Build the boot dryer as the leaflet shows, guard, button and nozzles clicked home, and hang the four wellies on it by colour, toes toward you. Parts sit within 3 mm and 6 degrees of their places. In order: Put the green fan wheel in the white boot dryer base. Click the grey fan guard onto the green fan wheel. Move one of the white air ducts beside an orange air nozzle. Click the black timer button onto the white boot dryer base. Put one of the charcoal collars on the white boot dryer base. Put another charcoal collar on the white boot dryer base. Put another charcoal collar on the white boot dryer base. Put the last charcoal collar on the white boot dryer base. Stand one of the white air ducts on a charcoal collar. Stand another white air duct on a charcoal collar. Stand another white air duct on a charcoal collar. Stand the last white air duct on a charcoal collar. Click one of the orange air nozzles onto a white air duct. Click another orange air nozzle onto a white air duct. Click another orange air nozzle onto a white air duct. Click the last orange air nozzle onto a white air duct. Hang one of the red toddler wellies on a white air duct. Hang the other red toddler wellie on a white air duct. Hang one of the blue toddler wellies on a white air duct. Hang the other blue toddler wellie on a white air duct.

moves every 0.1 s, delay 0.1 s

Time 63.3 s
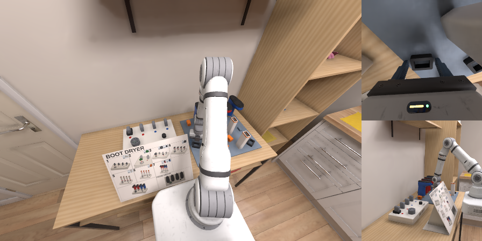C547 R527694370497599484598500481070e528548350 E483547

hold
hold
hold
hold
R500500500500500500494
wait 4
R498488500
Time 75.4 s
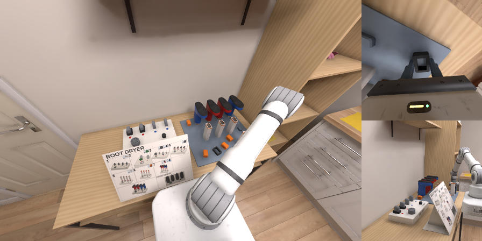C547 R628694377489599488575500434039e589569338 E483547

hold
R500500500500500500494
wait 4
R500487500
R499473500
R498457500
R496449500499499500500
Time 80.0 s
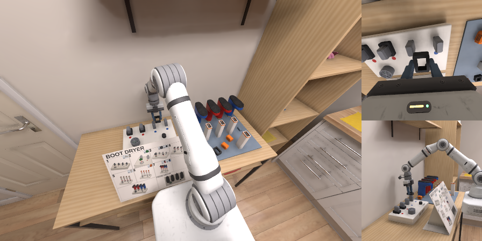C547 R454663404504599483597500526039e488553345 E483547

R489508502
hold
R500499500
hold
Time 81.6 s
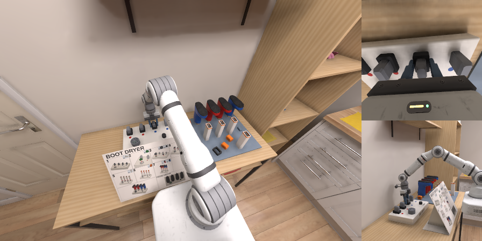C547 R447682405504599484595501530039e482566351 E483547

hold
hold
R500500500500500500513
hold
hold
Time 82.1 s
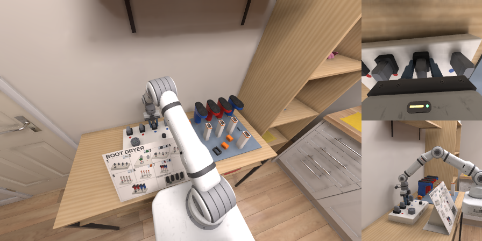C547 R447683405504599484595501530040e481567351 E483547

hold
hold
hold
R500487500
R501472499
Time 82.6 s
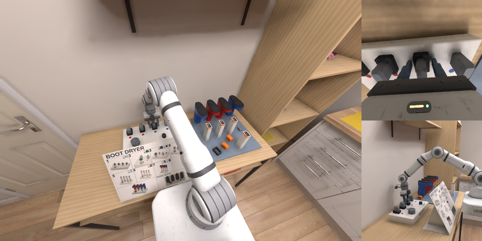C547 R447683405504599484595501530052e482567351 E483547

R503457497500500500503
R507450494
R516450489500499500500
R525455484
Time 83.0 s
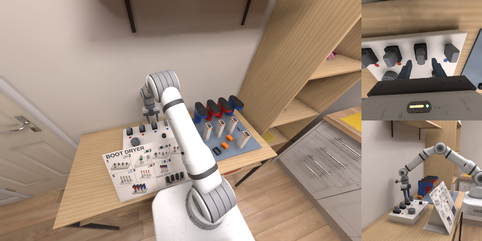C547 R448667404504599484595501530055e485557346 E483547

R534469477500498499500
R542483472499497499500
R545497470499497500500
R546506470499497500500
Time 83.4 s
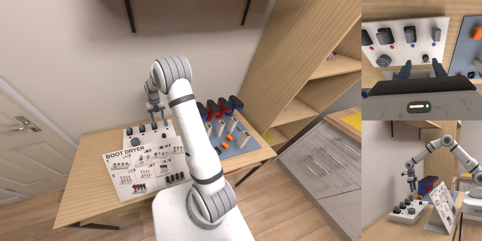C547 R462653395505599485594500533055e494542336 E483547

R546512470500497499500
R547513472500497499500
R548513473
R548513474500497500500
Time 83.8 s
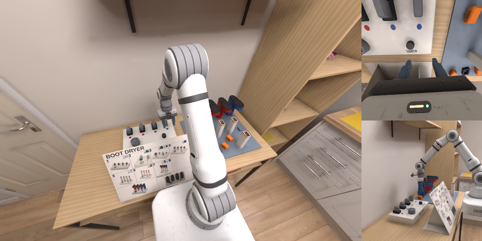C547 R482657383506599485593500537055e504534330 E483547

R549514476500497500500
R549514477500497499500
R550515479499497499500
R550515481500497499500
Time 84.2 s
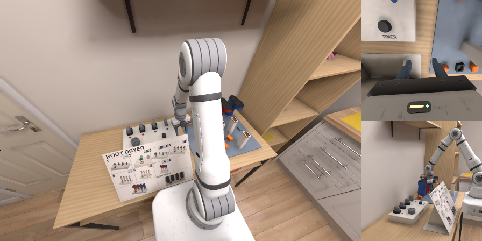C547 R503663372506599485591500540055e513530327 E483547

R551515483500497499500
R552515484500496500500
R552515486500496500500
R553515488500497499500
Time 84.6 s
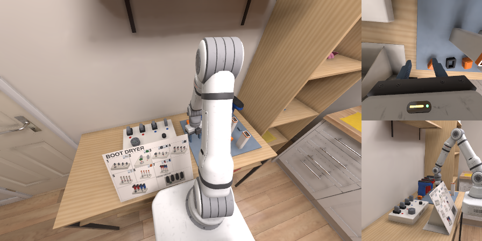C547 R525670365507599485589501545055e523530329 E483547

R553516490500497499500
R553517492500496499500
R552520494500496499500
R548522495500497499500
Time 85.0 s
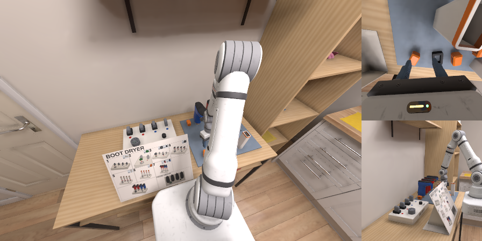C547 R547677360508599486587500549055e536533332 E483547

R534524497500498499500
R519522499
R507514501
hold
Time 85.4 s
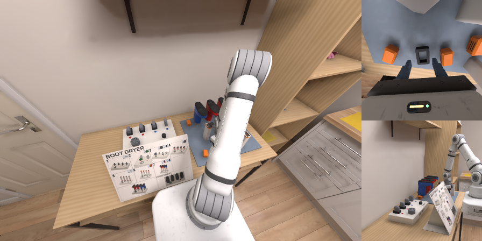C547 R562687358508599486585500552055e547540338 E483547

hold
hold
hold
R500507500
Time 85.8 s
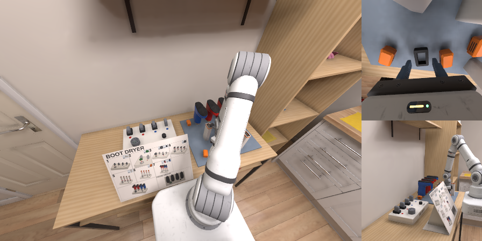C547 R562688359509599486585500552055e548541339 E483547

R500513500
R500515500
R500514500
R500508500
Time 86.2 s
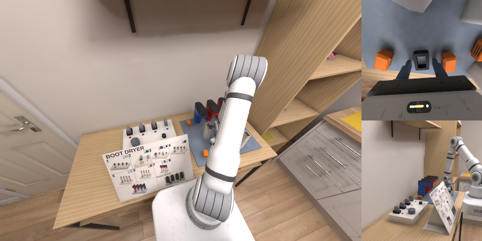C547 R562693359509599486585500552055e549545342 E483547

hold
R500500500
R500500500500500500479
hold
hold
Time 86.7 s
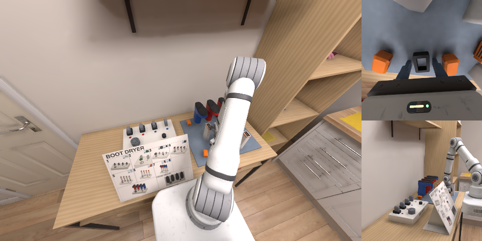C547 R562694359509599486585500552055e550546344 E483547

hold
hold
hold
R500499500500500500494
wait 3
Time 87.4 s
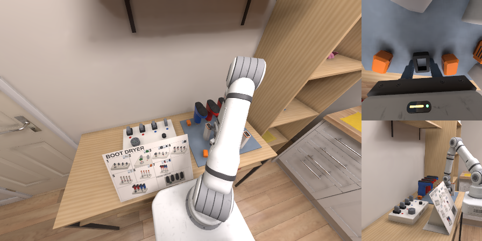C547 R562694359509599486585500552039e550546344 E483547

R499488500
R496475500
R487464502500501500500
R476461504500502500500
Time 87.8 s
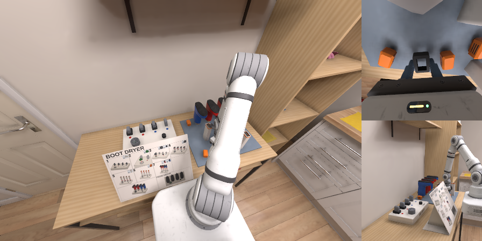C547 R561687359509599486585500552039e548542340 E483547

R464467508500503500500
R455476509499503500500
R451484511499504501500
R450488514500504501500
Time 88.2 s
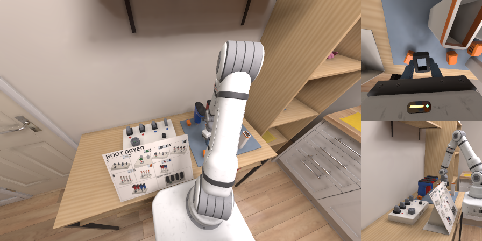C547 R545674362509598485587499549039e536533332 E483547

R450490518500504501500
R451491521500504501500
R452492524500504500500
R453492526500504500500
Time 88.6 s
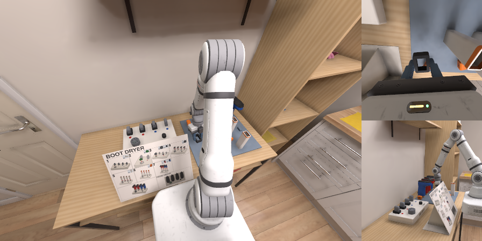C547 R524670370508599485590500543039e524532331 E483547

R454491528500504501500
R456492529500503501500
R457492531500503501500
R458492532501504500500
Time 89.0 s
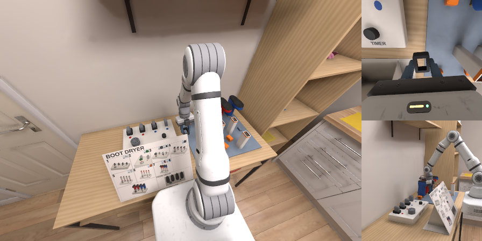C547 R505666382507598484592500539039e514535334 E483547

R459492533501503500500
R459493533500503501500
R459493535500503501500
R461493536500503500500
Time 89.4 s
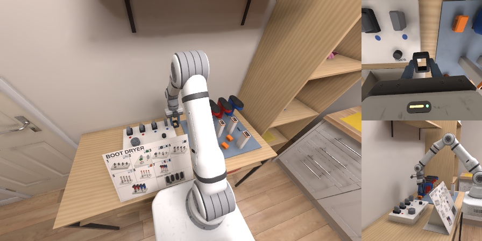C547 R487663396506599484594500534039e505541339 E483547

R462496534501503500500
R465501532501503501500
R475509523
R487514513500501500500
